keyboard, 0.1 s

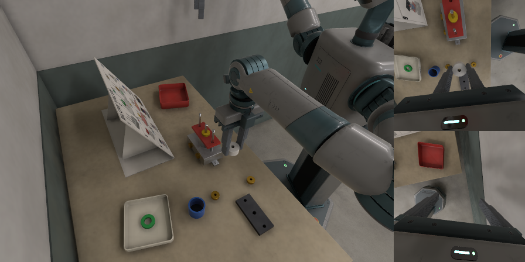R 16 347 1154, 0 100 0, -15 0 99, 128. L 120 518 447, 0 100 0, 88 0 47, 42. Base. Camera 694, 2 71 71, 100 -2 0

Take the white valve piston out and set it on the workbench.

L> d3 f23 s6 x6
